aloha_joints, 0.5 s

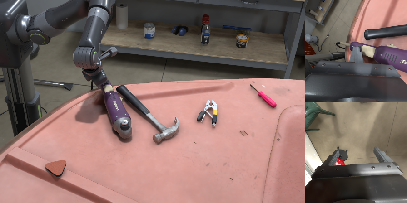R joints 49 11 68 14 -116 8, 642 -235 1125, 0 0 -100, 0 100 0, 110. L joints -18 128 96 120 -105 -56, 298 554 1377, -58 12 -81, 70 57 -42, 0. Torso joints 935. Camera 1606 913 2316, -79 -10 -61, -16 99 3
[-0.307, 2.230, 1.674, 2.095, -1.827, -0.978, 0.00, 0.851, 0.199, 1.190, 0.239, -2.019, 0.145, 1.00, 0.935]

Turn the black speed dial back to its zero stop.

[-0.309, 2.227, 1.671, 2.094, -1.825, -0.981, 0.00, 0.852, 0.197, 1.192, 0.237, -2.022, 0.146, 1.00, 0.935]
